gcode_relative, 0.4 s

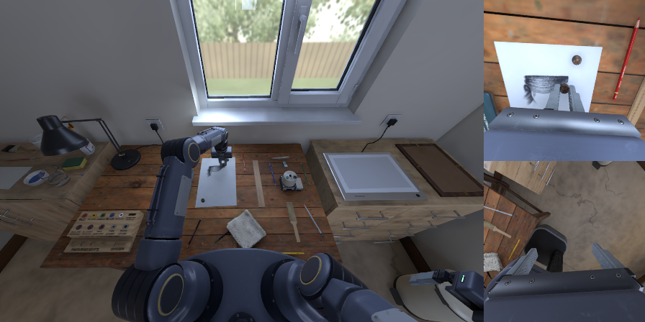R 32 -470 283, 0 0 -100, -77 -64 0, 110. L 650 109 41, 0 0 -100, 1 -100 0, 17. Base. Head 0 50. Camera 50 -1 780, 64 0 -77, 0 -100 0

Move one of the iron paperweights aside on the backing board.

T2 G91 G1 X-75.1 Y-28.7 Z39.8 A0.0 B0.0 C0.0 S0.2
